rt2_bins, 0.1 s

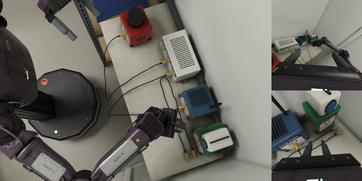R 642 -376 85, 55 -29 -78, -46 -89 1, 30. L 402 -10 459, 48 -77 -42, -67 -63 39, 110. Camera 456 -347 1082, 5 17 -98, 96 -28 0

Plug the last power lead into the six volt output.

0 127 117 127 128 127 114 185 128 128 128 128 128 128 0
